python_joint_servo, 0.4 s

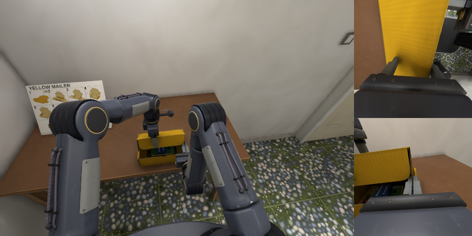R joints -18 72 -10 125 17 -96 -4, 514 -112 101, 99 -1 -14, -1 -100 -3, 2. L joints -21 56 -3 70 -17 65 -61, 548 33 138, -7 0 -100, -100 -1 7, 78. Torso joints 570. Base. Camera 54 -11 766, 70 -10 -71, -13 -99 0
right.servo_j([-0.320, 1.254, -0.180, 2.186, 0.291, -1.674, -0.075])
right.gripper.move(0.002)
left.servo_j([-0.368, 0.986, -0.048, 1.228, -0.292, 1.127, -1.056])
left.gripper.move(0.078)
torso.move(0.570)
base.move(0.000, 0.000, 0.000)

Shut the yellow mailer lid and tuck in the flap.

right.servo_j([-0.320, 1.253, -0.178, 2.184, 0.295, -1.670, -0.077])
right.gripper.move(0.012)
left.servo_j([-0.375, 0.979, -0.053, 1.245, -0.302, 1.099, -1.048])
left.gripper.move(0.074)
